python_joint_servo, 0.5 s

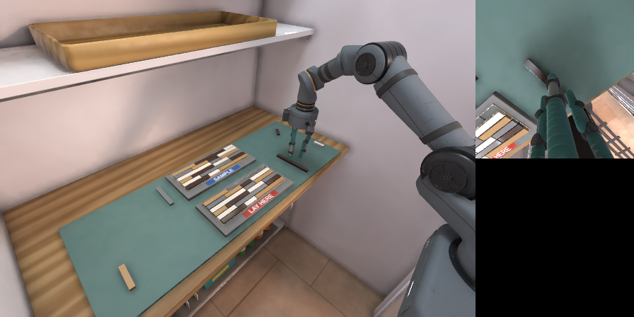R joints 40 -20 55 71 -16 63 -38, 616 -253 55, -1 1 -100, 2 -100 -1, 38. Torso joints 750. Camera 256 472 612, 54 -58 -61, -71 -70 4
arm.servo_j([0.692, -0.348, 0.968, 1.245, -0.288, 1.099, -0.667])
arm.gripper.move(0.038)
torso.move(0.750)

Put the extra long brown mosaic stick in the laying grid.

arm.servo_j([0.689, -0.348, 0.991, 1.242, -0.287, 1.079, -0.664])
